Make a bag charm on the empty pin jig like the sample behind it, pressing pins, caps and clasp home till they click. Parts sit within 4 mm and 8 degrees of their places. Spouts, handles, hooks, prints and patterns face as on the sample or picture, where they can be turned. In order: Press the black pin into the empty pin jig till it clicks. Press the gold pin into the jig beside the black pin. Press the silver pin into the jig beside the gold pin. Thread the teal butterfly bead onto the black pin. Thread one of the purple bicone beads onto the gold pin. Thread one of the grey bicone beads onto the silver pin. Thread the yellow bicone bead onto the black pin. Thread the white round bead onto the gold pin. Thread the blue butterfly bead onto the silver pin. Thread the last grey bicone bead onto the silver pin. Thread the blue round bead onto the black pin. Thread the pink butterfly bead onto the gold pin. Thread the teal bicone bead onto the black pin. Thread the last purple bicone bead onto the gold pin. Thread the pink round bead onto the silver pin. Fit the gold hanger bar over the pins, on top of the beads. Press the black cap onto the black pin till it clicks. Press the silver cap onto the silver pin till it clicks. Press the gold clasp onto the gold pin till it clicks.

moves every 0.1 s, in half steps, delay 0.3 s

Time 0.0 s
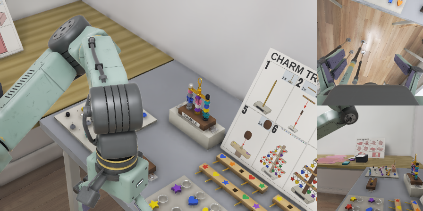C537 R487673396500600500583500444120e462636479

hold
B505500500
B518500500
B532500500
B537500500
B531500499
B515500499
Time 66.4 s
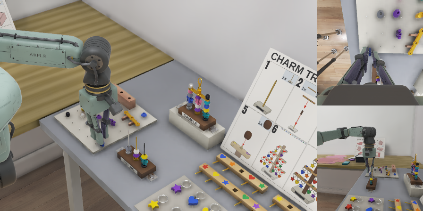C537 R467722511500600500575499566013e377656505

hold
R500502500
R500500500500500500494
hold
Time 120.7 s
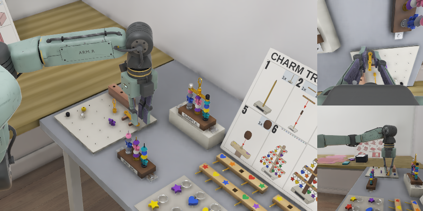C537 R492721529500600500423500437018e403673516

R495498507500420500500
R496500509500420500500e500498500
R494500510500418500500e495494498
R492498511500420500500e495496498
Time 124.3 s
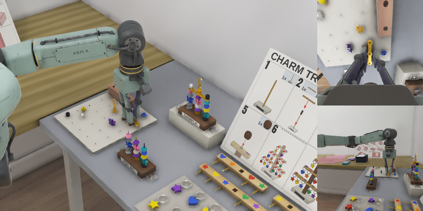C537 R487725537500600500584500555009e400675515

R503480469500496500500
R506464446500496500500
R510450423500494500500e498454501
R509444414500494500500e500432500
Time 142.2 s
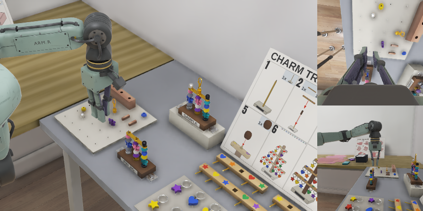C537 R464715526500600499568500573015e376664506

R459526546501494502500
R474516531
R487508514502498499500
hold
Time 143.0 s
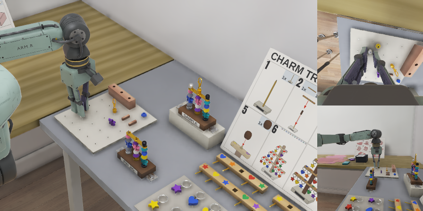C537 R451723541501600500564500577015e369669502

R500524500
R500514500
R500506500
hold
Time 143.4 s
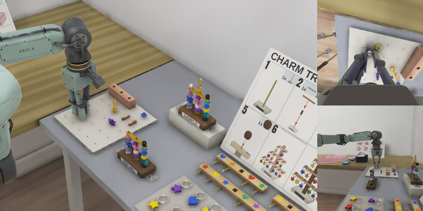C537 R451727541500600500561500579015e370671502

R500500500500500500485
hold
hold
hold
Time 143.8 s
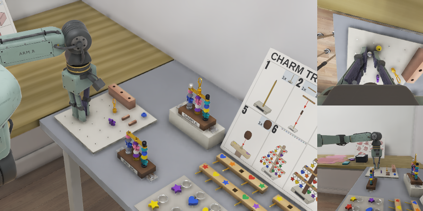C537 R451728541500600500561500579014e370671502

hold
hold
R500498500
R502484499
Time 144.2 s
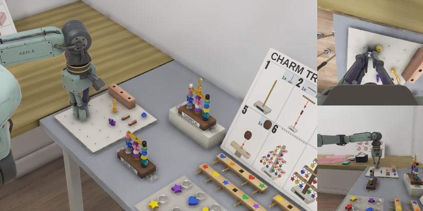C537 R451727541500600500561500579010e370671502

R506468494
R522452474500502500500
R541444454500506500500e519466513
R555450439498508501500e530466517
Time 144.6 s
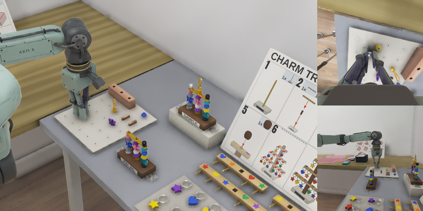C537 R451724541500600500561500579009e370670502

R560464432497510499500e537476521
R566468426499512498500
R564470427500510500500
R566470426498510501500
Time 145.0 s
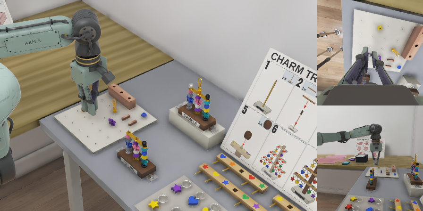C537 R463713528500600500565500576009e376663506

R565472429497510499500e558476522
R562474431499512498500
R554478437500510500500
R538490458500508500500
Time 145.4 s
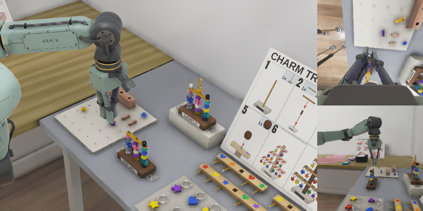C537 R477707512500600500571500570009e388659511

R525502475499506498500
R511504487499504498500
hold
hold
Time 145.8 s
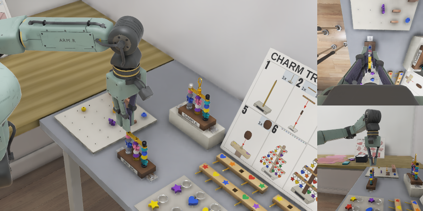C537 R486704502500600501576500565009e398656513

hold
R499504503
R499506503
R498510501
R500514500
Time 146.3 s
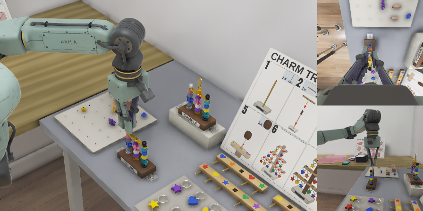C537 R486705501500600500576500565009e398657513

R500516500
R500516500
R500518500
R500522500498500501500
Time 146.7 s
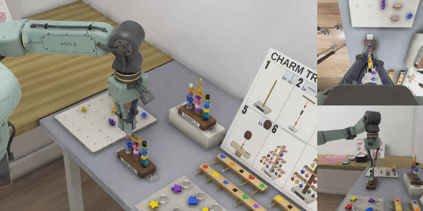C537 R486707501500600500576500565009e397658514

hold
R500522500
hold
hold
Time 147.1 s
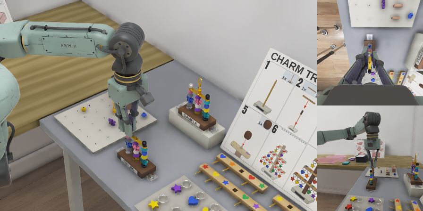C537 R486707501500600500576499565009e397658514

R500510500
R500500500
R500498500e497494499
Re497490499
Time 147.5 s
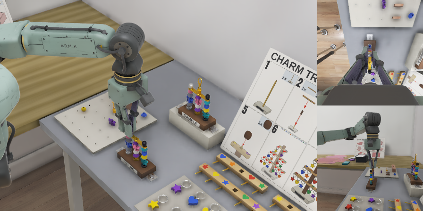C537 R486708501500600500576500565009e397659514

hold
R500498500
hold
R500498500500500500510
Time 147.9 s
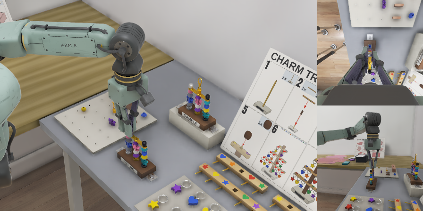C537 R486708501500600500576500565009e397657514

R500498500500500500506
hold
hold
R500494500
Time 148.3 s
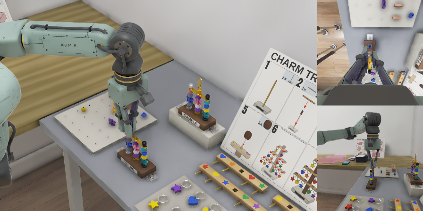C537 R486707501500600500576500565013e397657513

R498480501
R498466508
R492454527500498500500
R487462546500496500500e483456487
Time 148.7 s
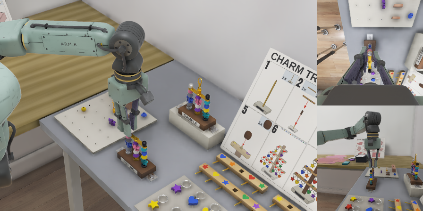C537 R486705501500600500576500565015e397656513

R479492569500494500500e473464485
R475518585500492500500e474498491
R474536593500492500500e478520498
R474542593500494500500
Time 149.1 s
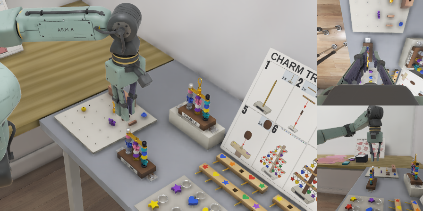C537 R483699511500600500574500567015e394650511

R473540591502494499500
R472540589503492501500
R474538584503492501500
R482532570502494499500e498514501
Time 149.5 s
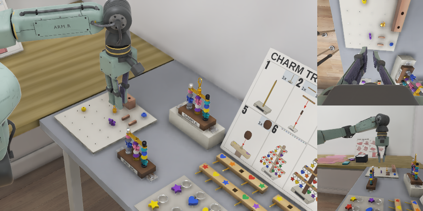C537 R478706531500600499571500571015e390655511

R486524549502494499500
R492512527
R497506511
R500502504501500502500
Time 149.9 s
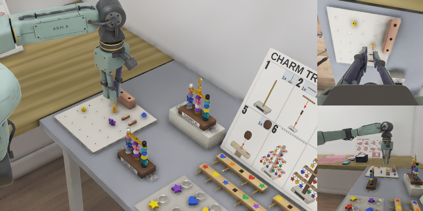C537 R473713547500600499567500575015e390659511

hold
hold
hold
R499514498500496500500
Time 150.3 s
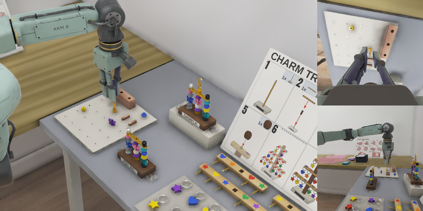C537 R472714548500600500566500575015e390659512

R499530498500494500500
R500542500
R500548500
R502536499
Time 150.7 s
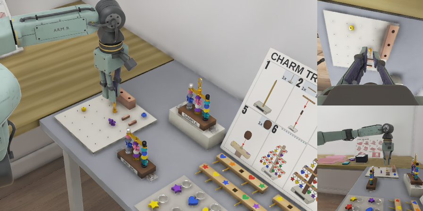C537 R472717548500600500565500576015e390661512

R502518499
hold
hold
R498500501500500500485
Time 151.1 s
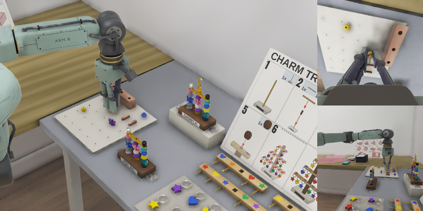C537 R473725548500600500564500576015e390665512

hold
hold
hold
hold
hold
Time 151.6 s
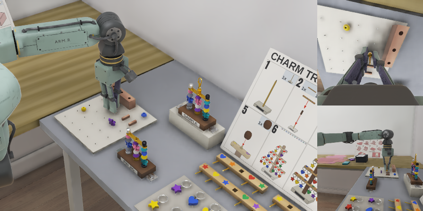C537 R472725548500600500564500576006e390666512

hold
hold
R501498497
R502484495e497486499
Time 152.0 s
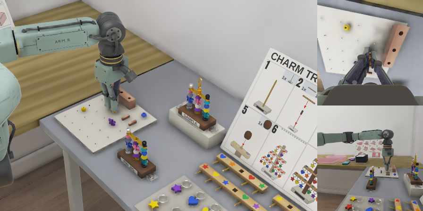C537 R472725548500600500564500576002e390666512

R506468485500504500500e499478498
R515458457500506500500e498474497
R525452426500506500500
R530452414500506500500
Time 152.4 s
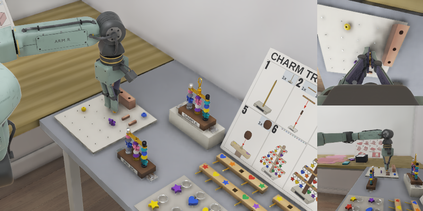C537 R473723547500600500565500576002e390663512

R533452408500508500500
R532456406498508501500e515472503
R532458406497506499500e523470503
R535456402497508499500e530470504
